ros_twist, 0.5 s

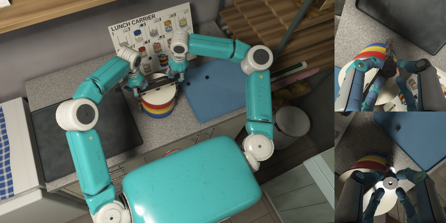R 482 -161 214, 1 0 -100, -100 3 -1, 33, tips 0 -23 123, 23 0 123, 0 23 123, -23 0 123. L 482 35 214, 0 0 -100, 23 97 0, 33, tips 0 23 123, 23 0 123, 0 -23 123, -23 0 123. Base. Camera -93 126 1156, 40 -17 -90, -38 -93 0

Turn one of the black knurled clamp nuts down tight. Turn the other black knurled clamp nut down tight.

right_twist: {linear: {x: -0.001, y: 0.000, z: -0.008}, angular: {x: 0.00, y: 0.01, z: 0.42}}
right_gripper: {position: 0.033}
right_thumb: {thumb_x: 0.000, thumb_y: 0.000, thumb_z: 0.000}
right_index: {index_x: 0.000, index_y: 0.000, index_z: 0.000}
right_middle: {middle_x: 0.000, middle_y: 0.000, middle_z: 0.000}
right_ring: {ring_x: 0.000, ring_y: 0.000, ring_z: 0.000}
left_twist: {linear: {x: 0.001, y: 0.000, z: -0.008}, angular: {x: 0.00, y: 0.00, z: 0.41}}
left_gripper: {position: 0.034}
left_thumb: {thumb_x: 0.000, thumb_y: 0.000, thumb_z: 0.000}
left_index: {index_x: 0.000, index_y: 0.000, index_z: 0.000}
left_middle: {middle_x: 0.000, middle_y: 0.000, middle_z: 0.000}
left_ring: {ring_x: 0.000, ring_y: 0.000, ring_z: 0.000}
cmd_vel: {linear: {x: 0.000, y: 0.000}, angular: {z: 0.000}}
